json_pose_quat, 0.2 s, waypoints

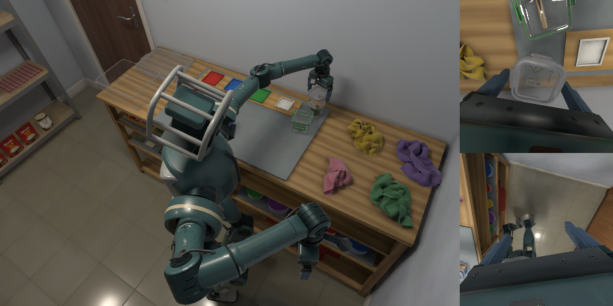R 384 -289 368, 0 0 -100, 0 -100 0, 110. L 469 627 148, 1 -1 -100, -74 67 -1, 103. Base. Camera 304 -641 1254, -16 61 -78, 99 14 -9
{"right": {"position": [0.384, -0.289, 0.368], "rotation": [0.000, 1.000, 0.000, 0.000], "gripper": 0.110}, "left": {"position": [0.469, 0.627, 0.148], "rotation": [0.002, -0.407, 0.913, -0.004], "gripper": 0.103}, "base": [0.000, 0.000, 0.000]}

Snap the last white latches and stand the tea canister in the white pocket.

{"left": {"position": [0.470, 0.627, 0.142], "rotation": [0.005, -0.408, 0.913, -0.012], "gripper": 0.068}}
